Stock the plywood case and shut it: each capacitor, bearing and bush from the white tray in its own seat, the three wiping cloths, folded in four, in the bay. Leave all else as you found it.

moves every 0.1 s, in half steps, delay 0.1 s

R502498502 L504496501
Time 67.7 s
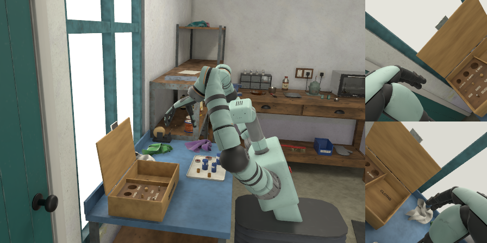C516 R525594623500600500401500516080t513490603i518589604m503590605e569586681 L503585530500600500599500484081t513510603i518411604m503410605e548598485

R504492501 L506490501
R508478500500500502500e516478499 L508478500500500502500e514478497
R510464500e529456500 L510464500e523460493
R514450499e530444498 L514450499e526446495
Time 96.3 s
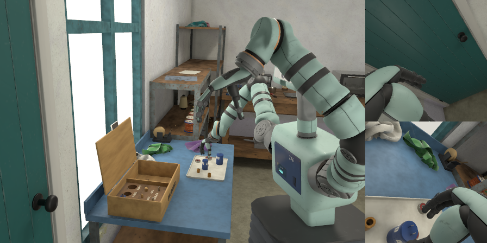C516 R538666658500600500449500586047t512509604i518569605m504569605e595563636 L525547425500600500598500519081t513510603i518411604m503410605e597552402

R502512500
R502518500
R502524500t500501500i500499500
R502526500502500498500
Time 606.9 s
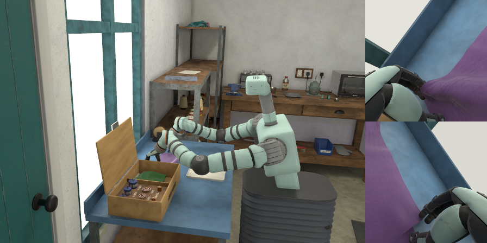C516 R480684711499600500402499480025t513521605i518558606m503558606e571666735 L467682647507600497594493467035t513484605i518436605m504436605e529646580

R502500498499500506500
R502498500
hold
R502498498
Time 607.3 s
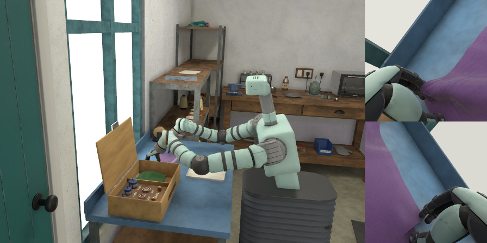C516 R480685711495600499402495480025t513521605i518558606m503558606e572667736 L467682647507600497594493467035t513484605i518436605m504436605e529646580

R502498498
R502500500t500501500i500498500m500499500
Rt500506499i500496499m500498499
R504500497t501510498i500493498m500496499
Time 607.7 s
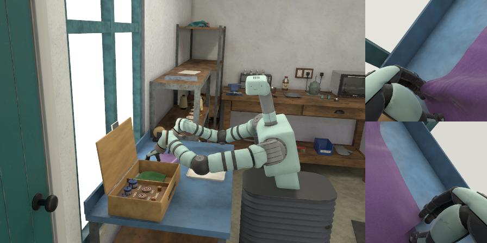C516 R480686711495600499402495480024t513521605i518557606m503558606e572667736 L467682647507600497594493467035t513484605i518436605m504436605e529646580

R502502498t501512497i500493498m500496499
Rt501508498
Rt500502500i500499500
R502498500t499498501
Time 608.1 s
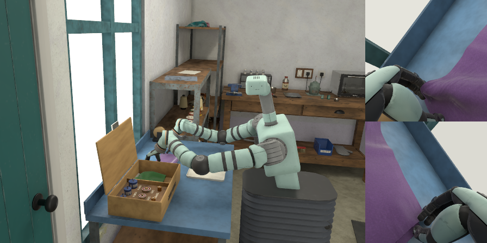C516 R480686711495600499402495480007t514532602i518550604m503554604e572667736 L467682647507600497594493467035t513484605i518436605m504436605e529646580

R504500499t499496501i500501501
Rt499496501
Ri500502501
Rt500496501
Rm500500501
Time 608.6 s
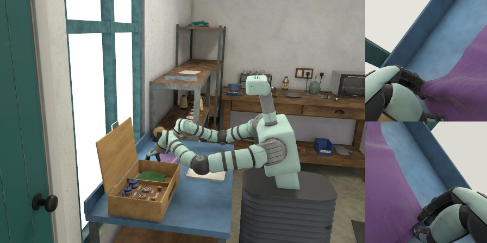C516 R480686711495600499402495480009t513530603i518551605m503553605e572667736 L467682647507600497594493467035t513484605i518436605m504436605e529646580

Rt499497502m500499501
Rt500500501i500500501m500500501
R502500500t501507498i500495498m500497498
Rt501514495i499489497m500494498
Rt501514495i499490496m500494498
Rt501511496i500492498
R502500498m500497499 L504496497
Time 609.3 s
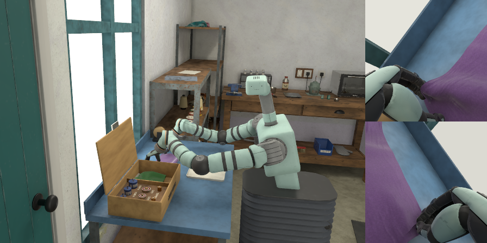C516 R480687711495600499402495480000t513538601i517545603m503548603e572667736 L467682647507600497594493467035t513484605i518436605m504436605e529646580

Rt501506498i500494498m500499500
Rt502507497i499493497m500498499
Rt502508497m500498500
R502496500t500493503i500504502m500503502
R502496500t501499501i500499500m500502501
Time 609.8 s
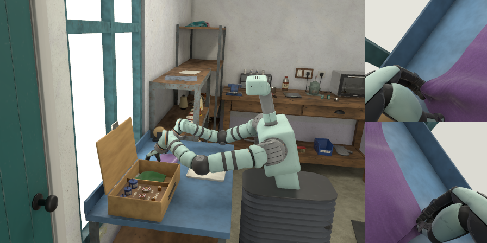C516 R480686711495600499402495480000t512538602i517545604m503546603e572667736 L468682647507600497594493467035t513484605i518436605m504436605e529647580

Rt502507498i500495498m500499500
Rt502513495i500492497m500496499
hold
Rt500492503i500504502m500502502
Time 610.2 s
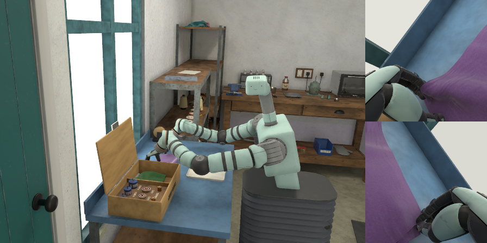C516 R480686711495600499402495480000t512540602i518545604m503545604e572667736 L467682647507600497594493467035t513484605i518436605m504436605e529646579

Rt501491503
R502494498t501491502i499506501m500503501
R502490498t501496501i500504501m500501500
R502484498500502498500t500493501i500506501m500504500
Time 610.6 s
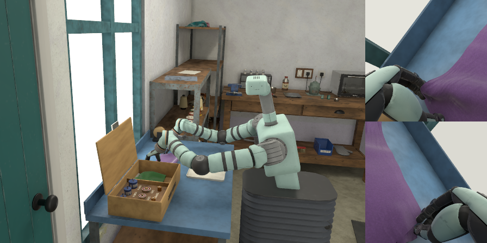C516 R480686711495600499402495480005t513531604i518549605m503548605e572667736 L467682647507600497594493467035t513484605i518436605m504436605e529647579

R503480495501506496500t500498500i500501500m500501500
R502480491502512491500t500494500i500504500m500506500
R504484487501516485500t500498500i500501500m500503500
R503488485500520482500t500495500i500504500m500505500
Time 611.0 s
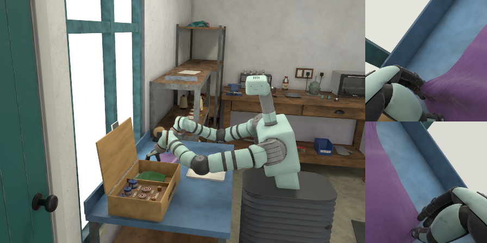C516 R481683710502600500401502488014t513526605i518553606m503552605e569664734 L468682647507600497594493467035t513484605i518436605m504436605e529646579

R503490483500522480500t500496500i500504500m500504500
R503492483500522480500t500495500i500505500m500505500
R503492483500520482500t500495500i500505500m500505500
R501498485501520484500t500496500
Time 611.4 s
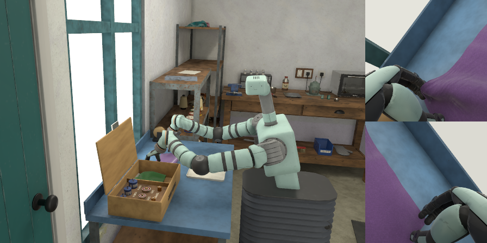C516 R481681707517599499402517504023t513522605i518558606m503558605e563659729 L467682647507600497594493467035t513484605i518436605m504436605e529646579

R502504487501518485500i500503500m500503500
R502504491500514490500t500496500i500503500m500504500
R503504493499510494500t500496500i500504500m500504500
R503502495
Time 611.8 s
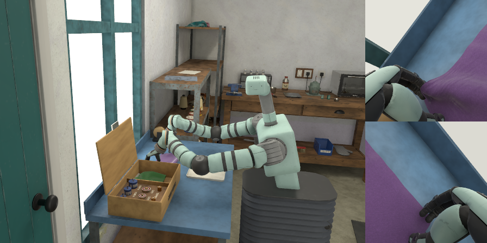C516 R481683705525597496404525515032t512517605i518562606m503562605e560657726 L467682647507600497594493467035t513484605i518436605m504436605e529646579

hold
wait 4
R502496500
R502496502
hold
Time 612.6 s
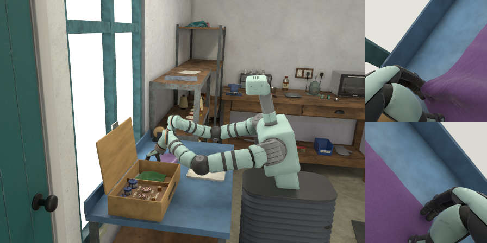C516 R481683705525597496405526515035t512516605i518563606m503563605e560657726 L467682647507600497594493467035t513484605i518436605m504436605e529646579

hold
hold
R504500497
R504504497
R502506500
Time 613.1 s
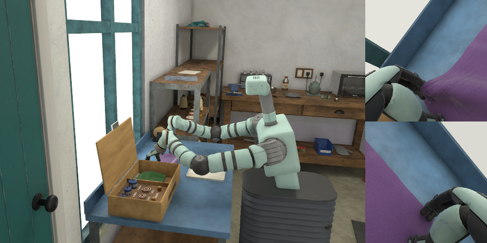C516 R481684704525597496405526515035t512516605i518563606m503563605e560658726 L467682647507600497594493467035t513484605i518436605m504436605e529646579

R502506500
R502506500
R504504499i500501500
R504502499
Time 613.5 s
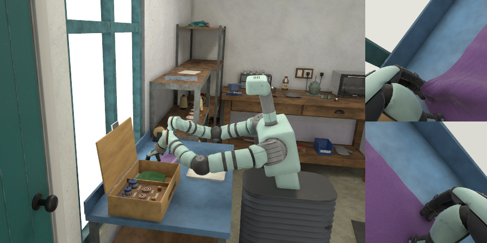C516 R481685704524597496404525515034t512516605i518562605m503563605e560658725 L468682647507600497594493467035t513484605i518436605m504436605e529646580

hold
R506502501
R508502500i500502500
R511502502
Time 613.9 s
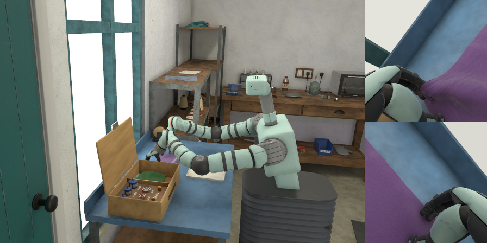C516 R481685705524597496404525515035t512516605i518563605m503563605e560658726 L468682647507600497594493467035t513484605i518436605m504436605e529647580

R511502502
R511502502m501501501
R513504502
R513504502
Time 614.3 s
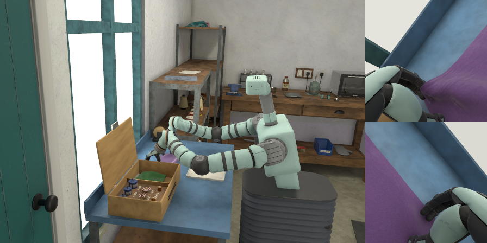C516 R483685705524597496404525515035t512516605i518563605m504563605e562659727 L468682647507600497594493467035t513484605i518436605m504436605e529647579

R511504502
R511502502i500501501
R513502504
R513504504m499501500
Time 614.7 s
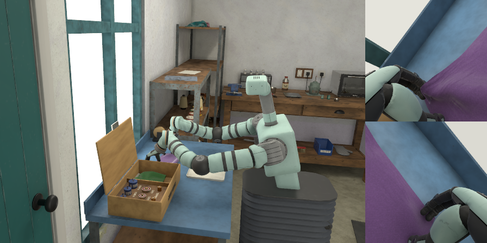C516 R485685706524597496404525515035t512516605i518564605m504563606e563660728 L467682647507600497594493467035t513484605i518436605m504436605e529647580

R511504502
R509504502
hold
hold
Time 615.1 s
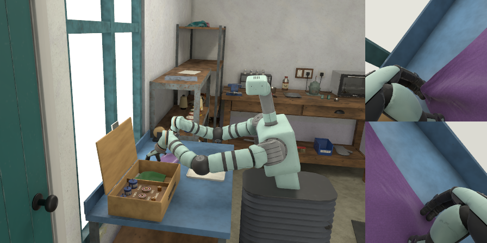C516 R486685706524597496404525515035t512516605i518564606m503564605e563660729 L468682647507600497594493467035t513484605i518436605m504436605e529647580

hold
L504500499501500506500
Rm500499500 L504508501505500515500
Ri499500500 L504512501508500521500
L506512499508500521500
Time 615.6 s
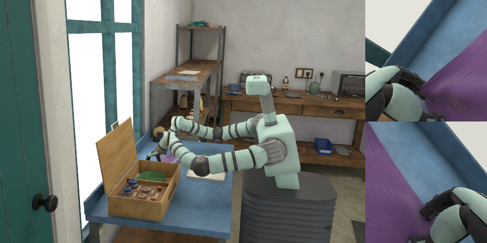C516 R486685706524597496404525515035t512516605i518563606m503563605e563660729 L468683647499600500594501467035t513484605i518436605m504436605e530650576

L506512499507500515500
Ri500501500 L502510502504500507500
L502510502
Rm500501500
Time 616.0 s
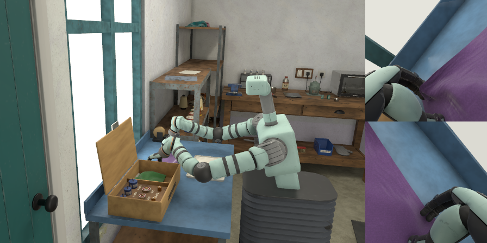C516 R486685706524597496404525515035t512516605i517563605m503563605e563660729 L468685648490599504594511467035t512484604i518436605m504437605e531653573

L500508500i500501500m500500501
L500506498t501502500i500501500
L498506498t502504500i500498500m500498500
L496504501t502503500i500499500m500499500
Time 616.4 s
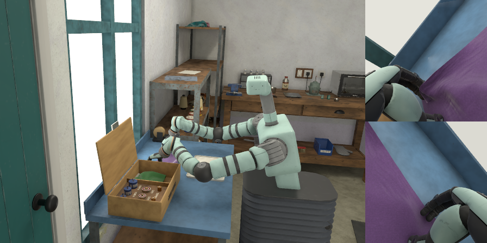C516 R486685706524597496404525515034t512516605i517563605m503563605e563660729 L468685648490599504594510467035t512484604i518437605m504437606e531652574

L496504501t501507500i500494500m500494500
L496504501t502504501i500497500m500498500
Ri501502501 L496504501t502509501i500492500m500494500
L496504501t502505501i500497500m500499500
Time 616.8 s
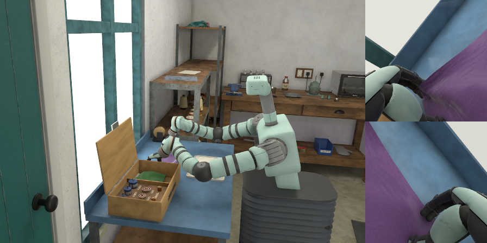C516 R486685706524597496404525515034t512516605i517562605m503563605e563660729 L467685648490599503594510467044t512489604i518432605m503433605e531652574

L496506503t502510500i500494500m500495500
L496506503t502507500i500501500m500499500
Ri501503500 L496506501t502512499i500496500m500494500
L496504501t502508500i500501500m500499500
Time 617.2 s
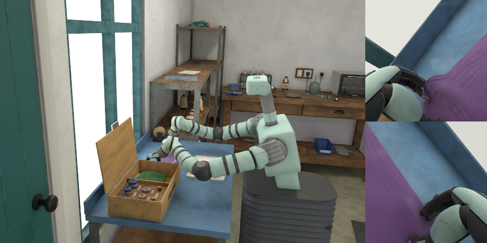C516 R486685706524597496404525515034t512516605i518562606m503563605e563660729 L466685648490599503594510467052t512494605i518428605m503429605e530652576

L496504503t502513499i500494500m500494500
Ri500503500 L496506503t502509499i500498500m500498500
L498506500t502512498i500493500m500493500
L498504500t502510498
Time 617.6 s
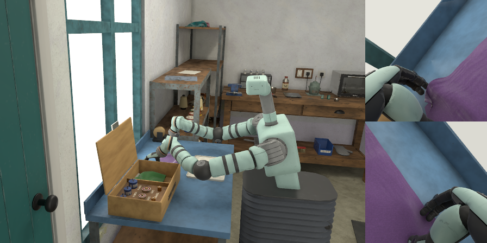C516 R486685706524597496404525515035t512516605i518562605m503563605e563660729 L464685649490599503594510467065t513502604i518424606m503425605e530651577

Ri500504501 L498504500
Lt501504500
Lt501500501
Lt500498501
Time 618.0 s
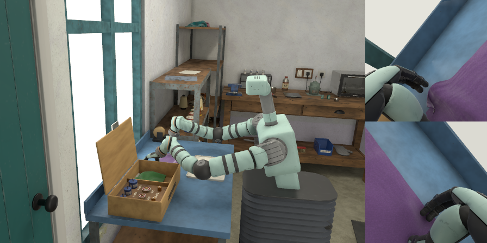C516 R486685706524597496404525515034t512516605i518562605m503563605e563660729 L464685649490599503594510467078t514510603i518420606m503420605e530651577

Lt500496501
Rm500500501 Lt500495501
Lt500493501
R502496500 L500494500t500492501
R504488499i500504500 L500480500t500493501
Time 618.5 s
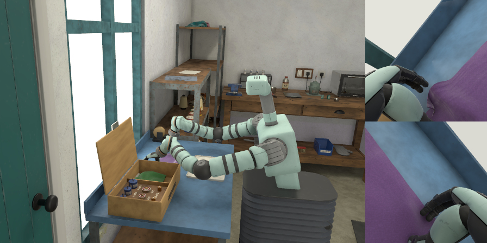C516 R486685706525597496404525515035t512516605i518563605m503563606e563660729 L464685649490599503594510467075t513507604i518420606m503420605e530651577

R504474501500500500500 L504464501500506500500t499497501
R507460505498502502500i500499500 L509452504498510500500t499495501i500504500m500503500
R512456508499502504500i500498500m500500499 L514456509498516500500t499500500i500499500m500499500
R513460514497500507500t500499500 L519466513498524500500t500495500i500502500m500501500
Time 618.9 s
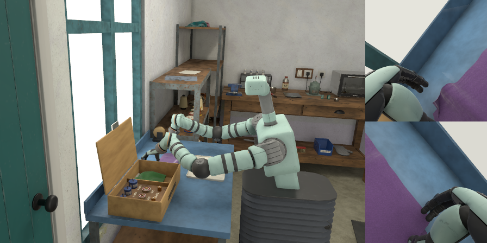C516 R487679707524597495404524516036t512516605i518566606m503563606e563658731 L464678650490599503592510462067t513501605i518422606m503421605e529647577

R514464518496500509500 L520476517498530500500t500501500i500499500
R514466522496500509500i500499500m500501500 L520480518498532498500t500498500i500503500m500502500
R517466523496500509500 L520480518498532498500t500501500i500499500m500500499
R519466525494502511500 L520480518498532498500t500502500m500500499
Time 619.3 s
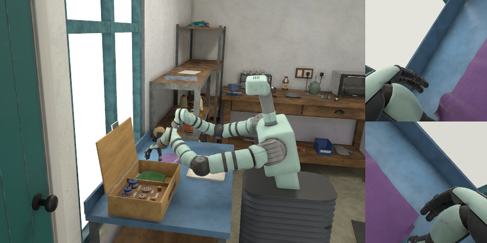C516 R489672711517598492403518515036t512515605i518564606m503564605e567657737 L468673654492600503581509442065t513499605i518422606m503421605e529645577

R519464525494502511500t500499500i500501500m500501500 L522480518498532498500t500501500i500499500m500499500
R519466525494502511500i500500499 L522480518498532498500t500502500i500499500m500500501
R517466525494500511500i500501500m500501500 L520482517498532498500t501500500i500501500m500501501
R517468523496500511500 L520484517498532498500t500493500i500505500m500504500
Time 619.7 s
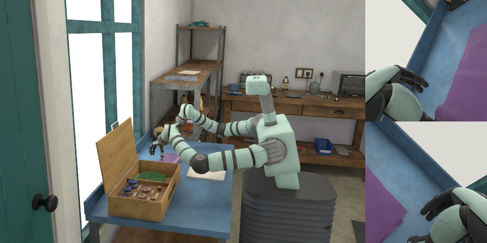C516 R492664717508599487402510516037t512514605i518564605m503565605e572657743 L472669658493600503565507424068t513501605i518421606m503421605e528643579

R519466523496502511500t501499500 L518486517498532500500t500500499i500501500m500501500
R521466522494502511500 L518492517498532500500t500492500i500505500m500503499
R522468520496500511500i500501500m500501500 L518496517498532500500t500502500i500498500m500498500
R524466520498500509500i500500499e516502511 L517498515498532500500t500502500
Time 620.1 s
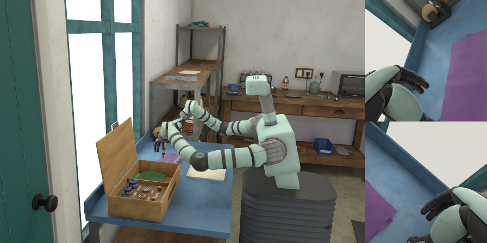C516 R496658722499599484401502516039t513514605i518565606m503565605e577656748 L476667663494600502544505410060t513496605i518425606m503424605e528643582

R525466515496500509500t500499500i500501500 L515498513498530500500
R527466515496500509500 L515498515498530500500
R527468515497500507500m500501500 L517498515498532500500
R527468513497500507500 L517498515498532502500
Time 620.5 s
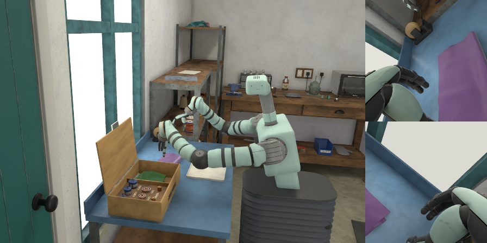C516 R501651726492598481401495516040t513513605i518566605m503566605e582656751 L479667667494600502521503402065t513499605i518422606m503422605e529642588

R529468513498500509500t500499500i500501500 L515500513498532502500
R529466513498500509500i500500499 L515500513498532500500t500501500i500499500
R529466513497498507500t500499500i500501500m500501500 L517498513498532500500t500498500i500501500m500501500
R527466513499498506500 L517498513498532500500t500493500i500504500m500503500
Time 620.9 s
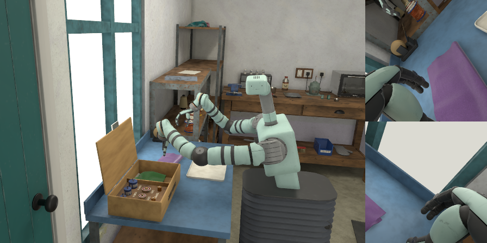C516 R507644730486597479402490516041t513512605i518566605m503567605e587654755 L482668670494600502497502400066t513500605i518422606m503421605e530640595

R527468511499500506500t500499500e512500508 L515498513498528500500t500498500i500501500m500501500
R524472509497500507500 L514498511498526502500t500501500i500499500
R520478506497500507500 L512498508498520502500m500499500
R513482506 L509498504500514500500
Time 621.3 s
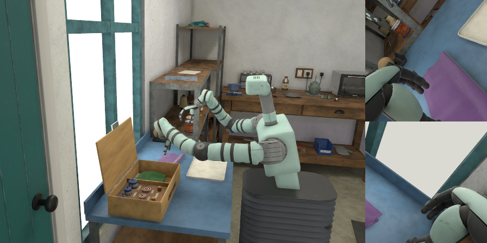C516 R512639733481596477402485516043t513512605i518567605m503567605e590654758 L484668674493600502475501403062t513497605i518423606m503423605e531637602

R509488502500500502500 L509496502500510500500
hold
hold
hold
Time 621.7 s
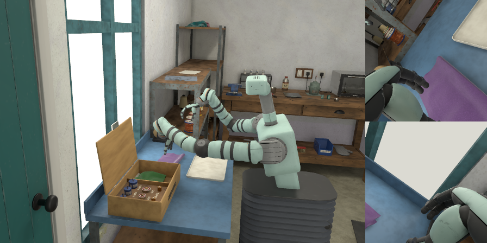C516 R513637734480595477403483516043t513512605i518567605m503567605e591653758 L485668675494600502470500405064t513498605i518422606m503422605e532636604

hold
hold
R501496496 L505496495
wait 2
L503498495
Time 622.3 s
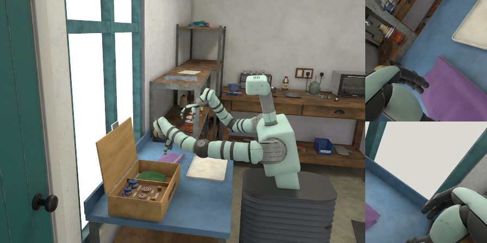C516 R513637733480595477403483516043t513512605i518567605m503567605e591653758 L485668674493600502470500405064t513498605i518422606m503422605e532636604

hold
hold
L505506497
L504516497
L504524497500502500500
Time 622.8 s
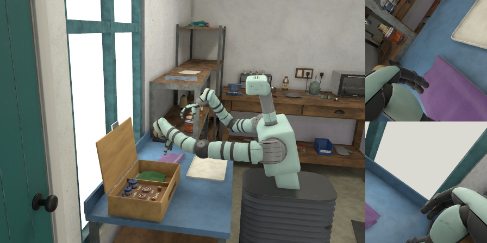C516 R513637733480595477403483516043t513512605i518567605m503567605e591653758 L485670674493600502470500405064t513498605i518422606m503422605e532637604

L504530497
L504532497500502500500
L504532497
L504534497500502500500
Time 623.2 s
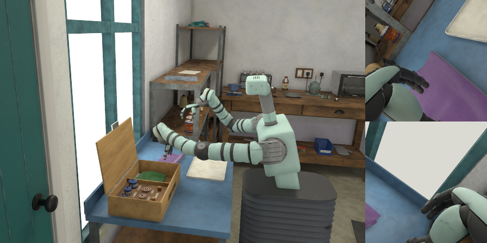C516 R513637733480595477403483516043t513512605i518567605m503567605e591653758 L485678675494600502468500405064t513498605i518422606m503422605e533640605

L504532497
L504522497
L504510497500500502500
L505502497
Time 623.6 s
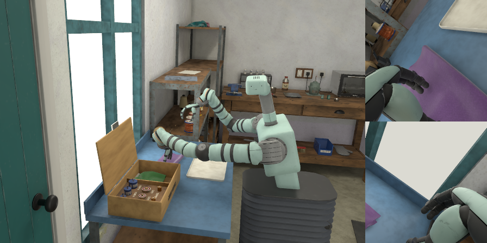C516 R513637733480595477403483516043t513512605i518567605m503567605e591653758 L485684675494600502468500405064t513498605i518422606m503422605e534642607

hold
L505496495
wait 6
L505502495
L505508495
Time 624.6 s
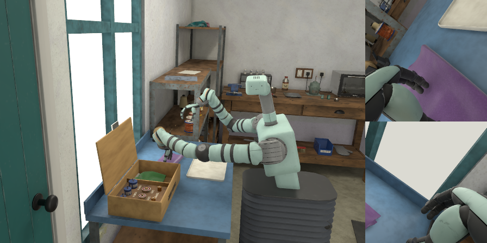C516 R513637733480595477403483516043t513512605i518567605m503567605e591653758 L485684675493600502468500405064t513498605i518422606m503422605e534642606

L505510497
L505510497
L505508497t500501500
L505510497
